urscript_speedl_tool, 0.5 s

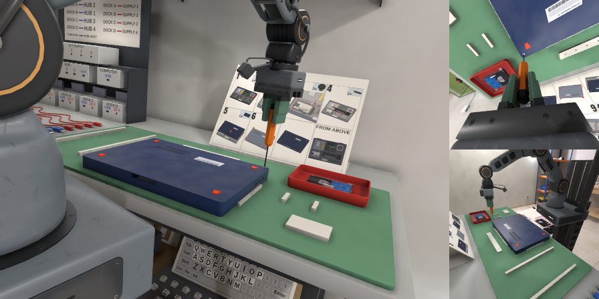R 123 98 671, 0 100 1, -72 0 69, 18. Base. Camera 257, 3 27 96, 99 -12 0

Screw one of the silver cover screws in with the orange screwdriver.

speedl(in_tool([0.007, -0.009, 0.000, 0.01, 0.01, 2.24]), a=5)
rq_move(232)
set_base([0.000, 0.000, 0.000])
